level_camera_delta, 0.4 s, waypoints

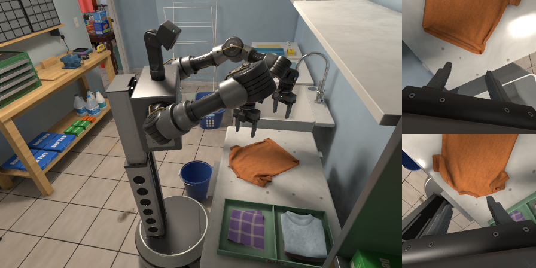R 177 640 896, 0 100 0, 78 0 -62, 70. L 390 654 1069, 0 100 0, -59 0 81, 68. Base. Camera 1713, -3 58 81, 100 4 0

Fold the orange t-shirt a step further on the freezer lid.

R470500511500515500500 L506496502500516500503 B500500500
